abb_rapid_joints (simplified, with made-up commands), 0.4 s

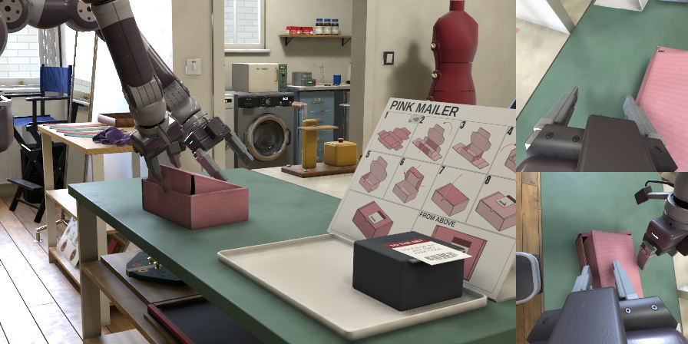R joints -16 15 70 70 -63 -21 -16, 487 10 108, 42 46 -78, 87 2 48, 41. L joints -6 70 6 65 -100 -27 35, 666 19 88, 44 -50 -74, -90 -27 -35, 86. Torso joints 842. Base. Camera -125 -1273 357, 54 82 -18, 83 -55 0
T_ROB_R: MoveAbsJ [-16.2,15.2,70.2,70.4,-62.6,-21.4,-15.6], v10, fine, tool0;
T_ROB_R: g_MoveTo 40.6;
T_ROB_L: MoveAbsJ [-6.4,70.3,5.8,64.9,-99.9,-27.3,35.4], v10, fine, tool0;
T_ROB_L: g_MoveTo 85.6;
Set_torso [842.4];
Set_base [0.0,0.0,0.0];

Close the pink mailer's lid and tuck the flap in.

T_ROB_R: MoveAbsJ [-15.8,22.8,61.1,75.3,-71.3,-22.0,-5.8], v100, fine, tool0;
T_ROB_R: g_MoveTo 66.1;
T_ROB_L: MoveAbsJ [-6.5,70.1,6.0,65.0,-99.6,-27.2,35.0], v10, fine, tool0;
T_ROB_L: g_MoveTo 85.7;
Set_base [-0.1,-0.1,0.0];
